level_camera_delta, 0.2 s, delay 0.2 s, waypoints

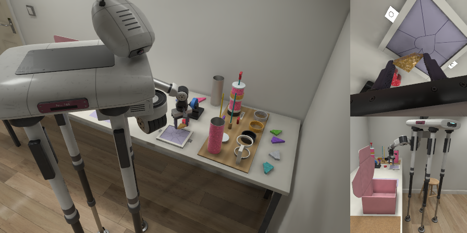R 41 946 1139, 0 100 0, -91 0 -41, 60. Base. Camera 1003, 0 61 79, 100 0 0

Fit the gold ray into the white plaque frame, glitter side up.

R497506498500503501496 B500500500
